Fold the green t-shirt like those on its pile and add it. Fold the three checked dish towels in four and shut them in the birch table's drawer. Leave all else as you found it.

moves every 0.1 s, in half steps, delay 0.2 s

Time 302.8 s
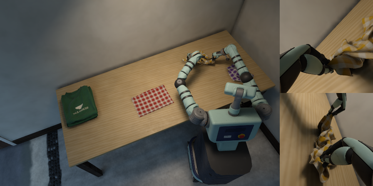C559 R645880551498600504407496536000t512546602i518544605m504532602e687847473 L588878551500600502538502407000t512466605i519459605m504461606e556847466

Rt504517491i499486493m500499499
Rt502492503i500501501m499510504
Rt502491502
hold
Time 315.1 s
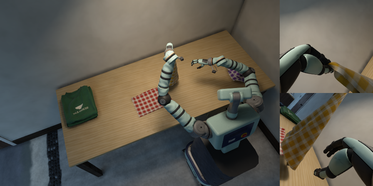C559 R589833500453587517418450528045t513510604i518568605m503568605e693842482 L533769490499588547502547412000t512465605i519459605m504461606e520800407

hold
hold
hold
hold
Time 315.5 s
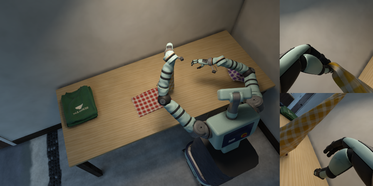C559 R589833500453587517418450528045t513510604i518568605m503568605e693842482 L533769490499588547502547412000t512465605i519459605m504461606e520800407

hold
hold
hold
hold
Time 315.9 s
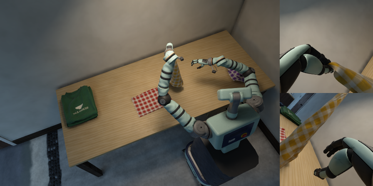C559 R589833500453587517418450528045t513510604i518568605m503568605e693842482 L533769490499588547502547412000t512465605i519459605m504461606e520800407

hold
hold
hold
hold
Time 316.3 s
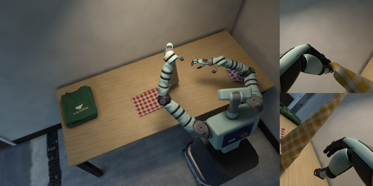C559 R589833500453587517418450528045t513510604i518568605m503568605e693842482 L533769490499588547502547412000t512465605i519459605m504461606e520800407

hold
hold
hold
hold
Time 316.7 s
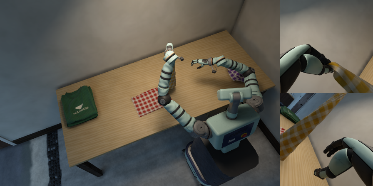C559 R589833500453587517418450528045t513510604i518568605m503568605e693842482 L533769490499588547502547412000t512465605i519459605m504461606e520800407

hold
hold
hold
hold
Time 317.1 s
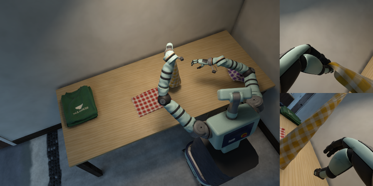C559 R589833500453587517418450528045t513510604i518568605m503568605e693842482 L533769490499588547502547412000t512465605i519459605m504461606e520800407

hold
hold
hold
hold
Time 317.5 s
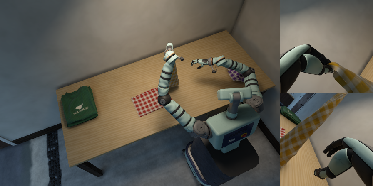C559 R589833500453587517418450528045t513510604i518568605m503568605e693842482 L533769490499588547502547412000t512465605i519459605m504461606e520800407

hold
hold
hold
hold
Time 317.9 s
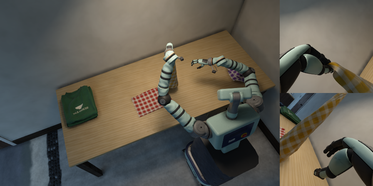C559 R589833500453587517418450528045t513510604i518568605m503568605e693842482 L533769490499588547502547412000t512465605i519459605m504461606e520800407

hold
hold
hold
hold
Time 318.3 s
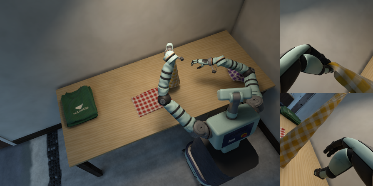C559 R589833500453587517418450528045t513510604i518568605m503568605e693842482 L533769490499588547502547412000t512465605i519459605m504461606e520800407

hold
hold
hold
hold
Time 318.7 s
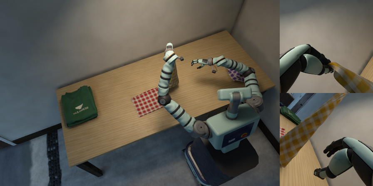C559 R589833500453587517418450528045t513510604i518568605m503568605e693842482 L533769490499588547502547412000t512465605i519459605m504461606e520800407

hold
hold
hold
hold
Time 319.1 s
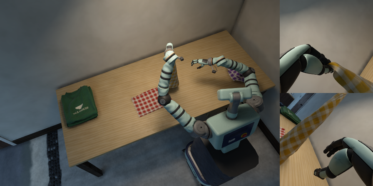C559 R589833500453587517418450528045t513510604i518568605m503568605e693842482 L533769490499588547502547412000t512465605i519459605m504461606e520800407

hold
hold
hold
hold
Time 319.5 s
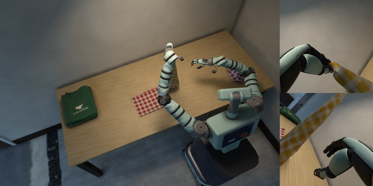C559 R589833500453587517418450528045t513510604i518568605m503568605e693842482 L533769490499588547502547412000t512465605i519459605m504461606e520800407

hold
hold
hold
hold
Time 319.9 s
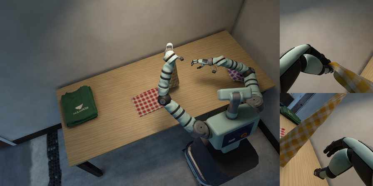C559 R589833500453587517418450528045t513510604i518568605m503568605e693842482 L533769490499588547502547412000t512465605i519459605m504461606e520800407

hold
hold
hold
hold
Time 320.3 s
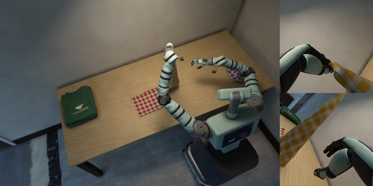C559 R589833500453587517418450528045t513510604i518568605m503568605e693842482 L533769490499588547502547412000t512465605i519459605m504461606e520800407

hold
hold
hold
hold
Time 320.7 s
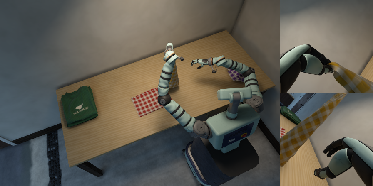C559 R589833500453587517418450528045t513510604i518568605m503568605e693842482 L533769490499588547502547412000t512465605i519459605m504461606e520800407

hold
hold
hold
hold
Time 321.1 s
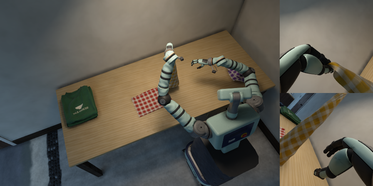C559 R589833500453587517418450528045t513510604i518568605m503568605e693842482 L533769490499588547502547412000t512465605i519459605m504461606e520800407

R507498496500504500500 L508496500500490494500
R511500494500506500500 L514496506503478489500
R513500493500506500500 L520496508501474487500
R514500494500508500500 L520496508501474487500
R514500494500508500500 L518496507501474487500
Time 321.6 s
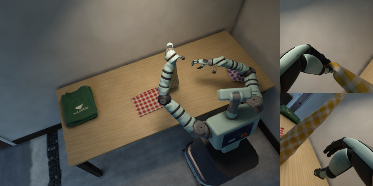C559 R590834499453587518419450530045t513510604i518568605m503568605e695842481 L535769491499588548513547413000t512465605i519459605m504461606e522799408

R513500493500508500500 L517496506501476487500
R511500491500508500500 L516498507501476487500
R510500493500508500500 L516498507503474486500
R511502491500506500500 L517496506501474487500
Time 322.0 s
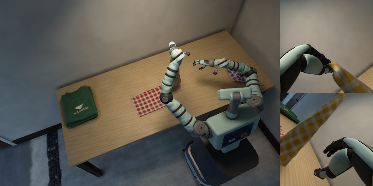C559 R593835498454587521421450535045t513510604i518568605m503568605e697842481 L539769493499588548534545418000t512465605i519459605m504461606e525796409

R511502491500506500500 L517496506501474487500
R510500490500508500500 L517496506503474489500
R508500491500508500500 L514498506503476489500
R508502491500508500500 L514498506504476487500
